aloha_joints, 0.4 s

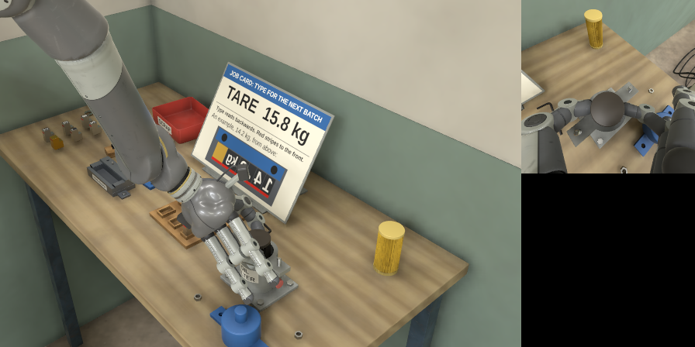R joints 63 56 29 118 36 -46 65, 553 -390 98, 51 -48 -72, -69 -73 0, 44, tips 0 -36 159, 30 111 168, 0 31 159, -30 111 168. Torso joints 927. Base. Camera -11 -1001 818, 56 61 -56, 74 -68 0
[1.092, 0.985, 0.502, 2.068, 0.630, -0.810, 1.134, 0.29, 0.000, -0.036, 0.159, 0.030, 0.111, 0.168, 0.000, 0.031, 0.159, -0.030, 0.111, 0.168, 0.927, 0.000, 0.000, 0.000]

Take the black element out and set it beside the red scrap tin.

[1.091, 0.902, 0.507, 2.101, 0.659, -0.761, 1.114, 0.19, 0.000, -0.027, 0.155, 0.030, 0.099, 0.175, 0.000, 0.017, 0.155, -0.030, 0.107, 0.171, 0.928, 0.000, 0.000, 0.000]
